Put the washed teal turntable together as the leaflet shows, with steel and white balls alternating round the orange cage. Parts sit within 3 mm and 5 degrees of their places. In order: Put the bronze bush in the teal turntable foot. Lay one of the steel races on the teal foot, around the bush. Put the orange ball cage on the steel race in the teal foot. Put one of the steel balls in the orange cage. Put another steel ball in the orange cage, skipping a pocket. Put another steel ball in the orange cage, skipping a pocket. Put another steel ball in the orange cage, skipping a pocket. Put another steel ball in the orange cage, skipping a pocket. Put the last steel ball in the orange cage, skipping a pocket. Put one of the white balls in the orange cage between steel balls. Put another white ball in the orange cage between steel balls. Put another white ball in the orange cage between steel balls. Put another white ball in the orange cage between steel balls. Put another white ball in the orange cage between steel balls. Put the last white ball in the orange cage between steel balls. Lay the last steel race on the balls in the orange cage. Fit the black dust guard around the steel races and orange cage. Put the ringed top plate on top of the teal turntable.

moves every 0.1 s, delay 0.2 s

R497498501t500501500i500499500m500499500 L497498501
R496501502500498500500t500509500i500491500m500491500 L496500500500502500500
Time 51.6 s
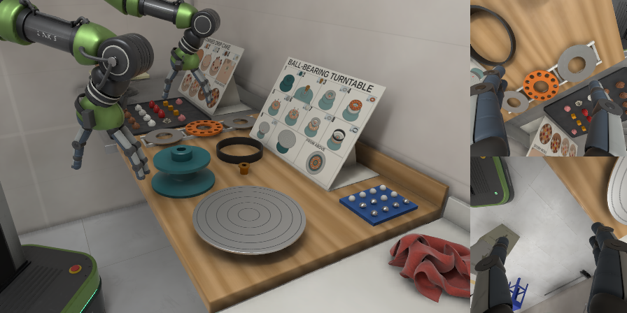C527 R434590414500600500598500479126t500425646i512574647m488574647e372504430 L460590533500600500402500522126t500575645i512426647m488426647e396504543

R495504504500495499500t500512500i500488500m500488500 L495503499499504499500
R492510508500491499500t500511500i500489500m500489500 L493507497499508498500
R490514511500487498500t500510499i500490499m500490499 L492510496498511497500
R489517513500484498500t500511500i500489500m500489500 L490513495498515497500
R488520514500481498500t500511500i500489500m500489500 L488515494498518497500
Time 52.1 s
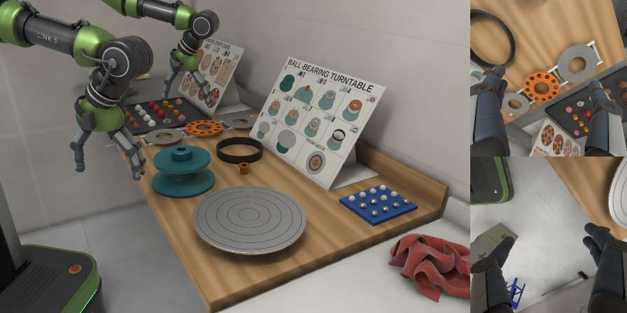C527 R433592415500600500599500484108t500437646i512562647m488562647e370506431 L459591532501600499403501526126t500575645i512426647m488426647e395505543

R488519515500479498500t500512500i500488500m500488500 L487516493498520496500
R488518515500477498500t500511500i500489500m500489500 L487515492498521496500
R488516515500477498500t500511500i500489500m500489500 L486514492497521497500
R488513515500477498500t500511500i500488500m500488500 L486512492497521497500
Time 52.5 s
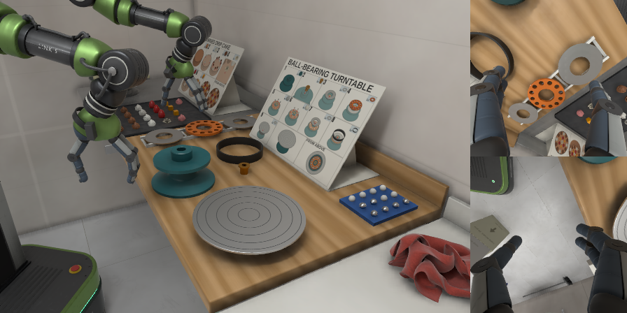C527 R430598419502600501600498506082t500450646i512549647m488549647e366512436 L456597530504600496411505545126t500575645i512426647m488426647e389512542

R489511514500477498500t500511500i500489500m500489500 L485511492498521498500
R490508514500477498500t500508499i500494499m500494499 L485510492498521498500
R491506514500477499500t500503500i500497500m500497500 L484509493498521498500
R491504514500477499500t500507498i500494499m500494499 L484508494498521498500
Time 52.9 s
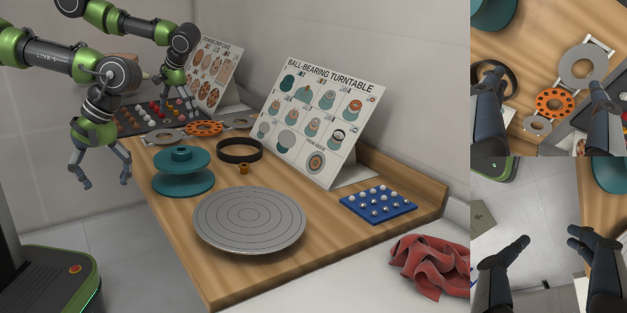C527 R426604425504600502594495533055t500463646i512535647m488535647e359519441 L451602527506599492426510566126t500575645i512426647m488426647e381519541

R492502513500477499500t500516496i500487498m500487498 L484507495498521498500
R491500513500477499500t500504500i500497500m500497500 L484505496498521499500
R492498513500477499500t500495502i500503501m500503501 L484504497498521499500
R492496513500477500500 L484502498499522499500
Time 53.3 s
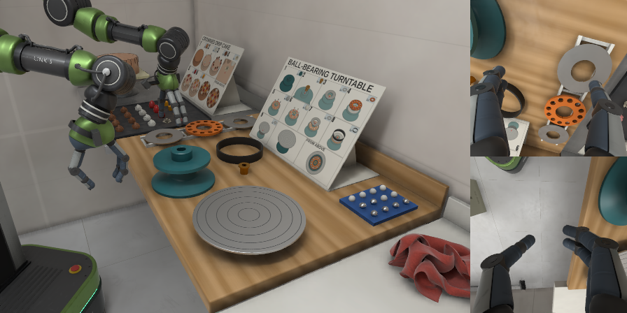C527 R423606429505600504581494559038t500473644i512528646m488528646e352525445 L446605524505599488445513583126t500575645i512426647m488426647e373525541

R493494513500477500500 L484501500499522499500
R493493513499477500500t500498500 L484499501499522499500
R493491513499477499500 L484498503500521499500
R494489513499477500500 L484497505500521498500
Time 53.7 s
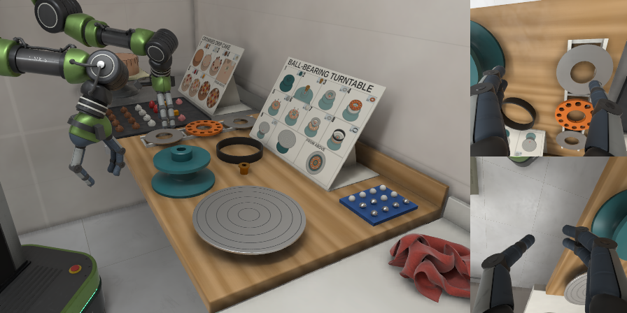C527 R421605434504600505561494579044t500469646i512530647m488530647e345529448 L441606523502599485469515594126t500575645i512426647m488426647e365530542

R493487512499477500500 L484495508500522498500
R494486512499477500500 L484493510501522499500
R493485512499477500500 L485491513501522499500
R494484512498477500500 L486489516502523498500
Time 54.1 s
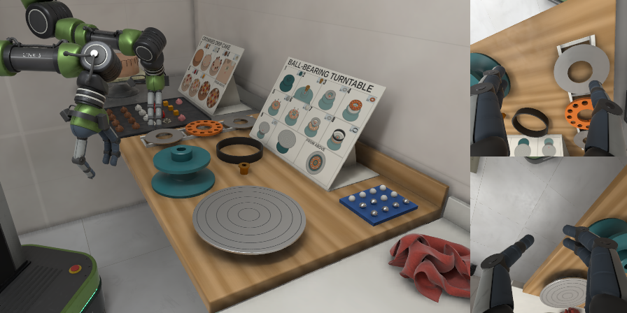C527 R419601438503600505536495593045t500468646i512530647m488530647e338532450 L436605525500599484495516599126t500575645i512426647m488426647e356534545

R494483512498477500500 L486487520502523498500
R493482512498477500500 L486484524504523497500
R493482511498479500500 L486480528505523497500
R494483510498481500500 L487477532506522497500
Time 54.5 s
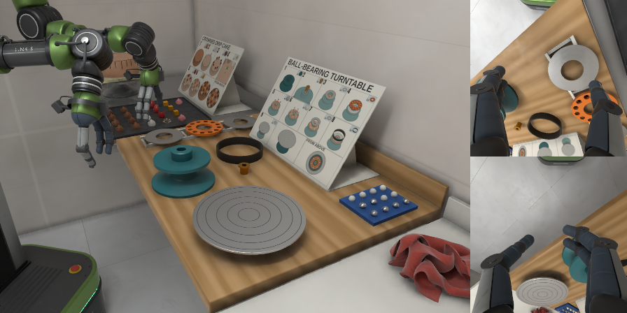C527 R417596443501600503509497600045t500468646i512530647m488530647e332535452 L431602530497599487523514596126t500575645i512426647m488426647e346537549

R496486508498485500500 L489477533506520497500
R497489506498488500500 L490478532506517497500
R498493504499492500500 L492482527506513497500
L494485521505509498500
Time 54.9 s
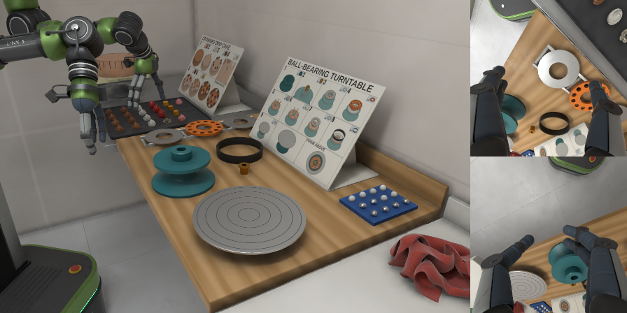C527 R415590446500600501485499599045t500468646i512530647m488530647e327537452 L426594541498600493549507587126t500575645i512426647m488426647e336540553

L496490513503505499500
hold
L498498502
hold
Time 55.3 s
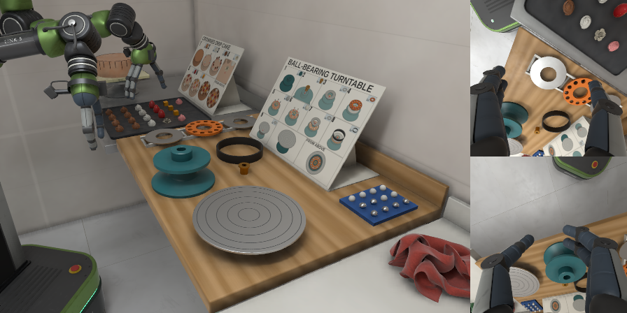C527 R415588447500600500478500597045t500468646i512530647m488530647e325537453 L424589549500600499560501580126t500575645i512426647m488426647e330541555

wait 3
R498499500
hold
R498499500 L498499500
hold
hold
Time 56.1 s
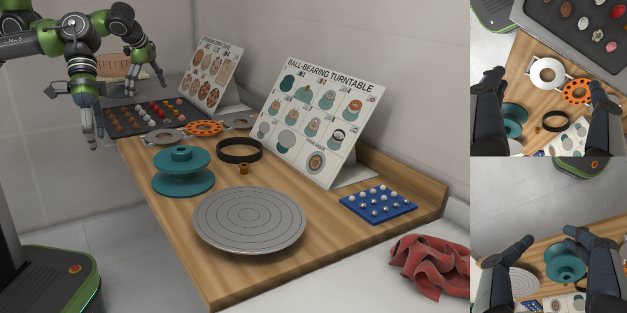C527 R415588447500600500478500598045t500468646i512530647m488530647e325537453 L424588550500600500560500580126t500575645i512426647m488426647e330541555

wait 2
B503496504
B508491511
B514484520
B520478527
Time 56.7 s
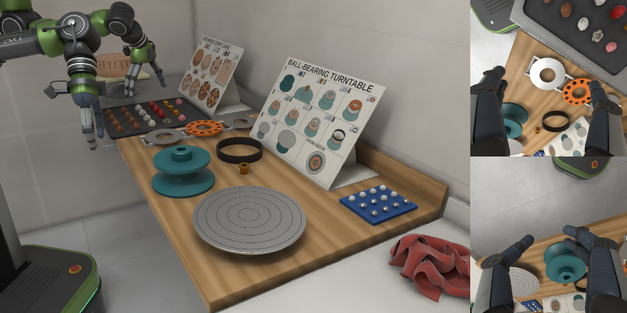C527 R415588447500600500478500597045t500468646i512530647m488530647e325537452 L424588550500600500560500580126t500575645i512426647m488426647e330541555

B525472534
B530467540
B535462546
B539458552
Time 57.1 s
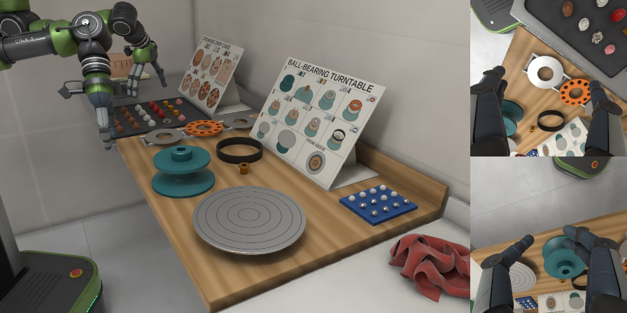C527 R425588447500600500470500596045t500468646i512530647m488530647e335537445 L426588550500600500554500584126t500575645i512426647m488426647e332541548

B542455556
B545452560
B548450563
B550448566
